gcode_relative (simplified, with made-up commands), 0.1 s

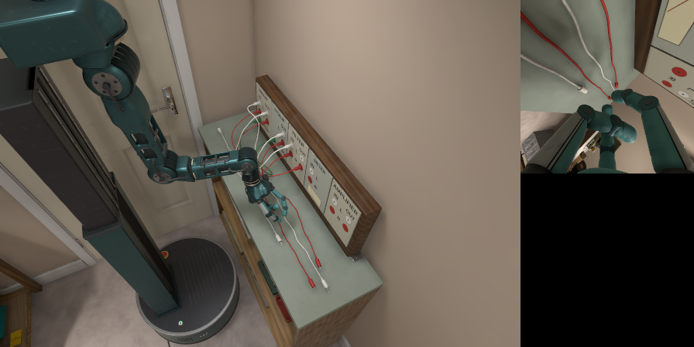R 421 -214 935, 37 -67 -64, 31 -56 77, 25, tips 0 30 106, 14 8 153, -14 8 152. Base. Camera 151 -727 1864, 23 59 -77, 92 -39 -2

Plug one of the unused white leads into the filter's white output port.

G91 G1 X-6.2 Y-9.0 Z-11.5 A0.0 B0.0 C-4.5 S24.4
